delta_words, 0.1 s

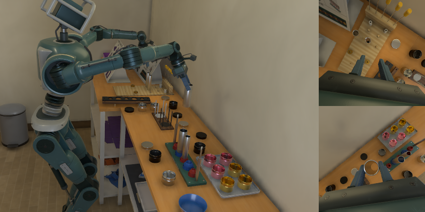R 196 506 1377, 49 87 -10, -18 -1 -98, 39. L -42 600 2025, 20 97 15, 55 1 -83, 40. Base. Camera 830, 4 41 91, 100 -9 0

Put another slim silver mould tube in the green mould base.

R left 2 up 2 away 2 tipaway 0 close 38 L left 2 away 2 tipaway 0 B510487467
